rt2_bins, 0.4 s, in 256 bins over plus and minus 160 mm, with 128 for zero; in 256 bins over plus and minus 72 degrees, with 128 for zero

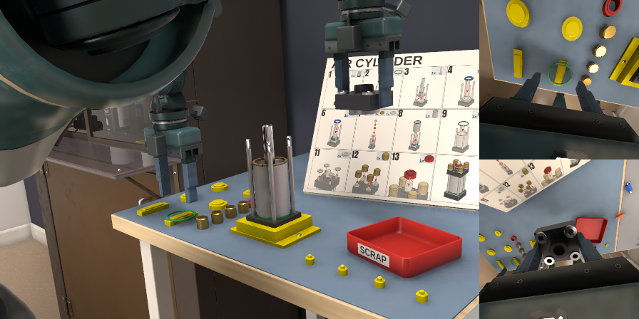R 570 -70 211, 0 0 -100, 0 -100 0, 65. L 387 212 56, 0 1 -100, 1 -100 -1, 70. Base. Camera -113 -530 310, 65 73 -22, 73 -68 -8

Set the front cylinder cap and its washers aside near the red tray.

0 147 112 76 127 128 128 119 128 128 128 128 128 128 93 128 128 128
